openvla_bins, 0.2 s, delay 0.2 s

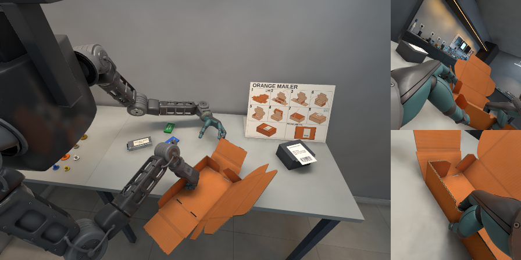R -34 232 863, -17 66 73, 95 30 -4, 0, tips 20 39 122, 21 54 123, 5 48 121, -12 48 119. L 73 32 945, -29 80 -52, -90 -4 43, 85, tips 15 4 125, 21 -94 127, 3 -98 125, -12 -98 121. Base. Camera 1607, -2 -75 -66

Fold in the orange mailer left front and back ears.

128 128 128 128 128 128 0 128 128 128 128 128 128 128 128 128 128 128 128 129 145 111 125 130 127 240 128 128 128 127 131 128 128 128 128 128 128 128 128 128 128
